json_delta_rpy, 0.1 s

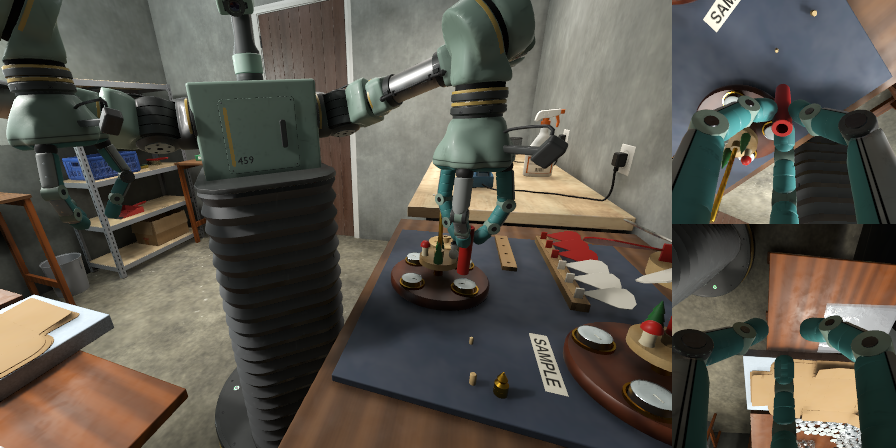R 350 -269 243, 0 0 -100, 41 -91 0, 31, tips 0 -23 146, 20 12 147, -20 12 146. L 533 207 188, 1 0 -100, 58 -81 1, 11, tips 0 13 146, 13 -7 146, -11 -6 146. Base. Camera 832 -74 352, -89 29 -35, 33 94 -6

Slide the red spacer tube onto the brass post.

{"right": {"grip": 0.21}, "left": {"position": {"x": -20.3, "y": 10.1, "z": 15.4}, "rotation": {"roll": 0.2, "pitch": 0.0, "yaw": -2.3}, "grip": 0.00}}
